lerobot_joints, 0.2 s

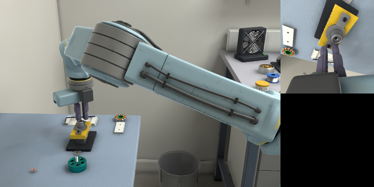R joints 4 67 -65 76 36 87 137, 575 -345 69, 0 1 -100, 80 60 1, 10. Torso joints 533. Base. Camera 360 487 502, 6 -92 -40, -100 -6 -1
{"j1.pos": 3.8, "j2.pos": 67.2, "j3.pos": -64.8, "j4.pos": 76.3, "j5.pos": 35.5, "j6.pos": 87.3, "j7.pos": 136.8, "grip.pos": 14, "t1.pos": 533.5, "forward.pos": 0.0, "left.pos": 0.0, "turn_left.pos": 0.0}

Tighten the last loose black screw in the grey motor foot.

{"j1.pos": 3.9, "j2.pos": 66.3, "j3.pos": -65.1, "j4.pos": 75.9, "j5.pos": 34.3, "j6.pos": 88.3, "j7.pos": 136.8, "grip.pos": 14, "t1.pos": 533.6, "forward.pos": -0.1, "left.pos": 0.0, "turn_left.pos": 0.0}
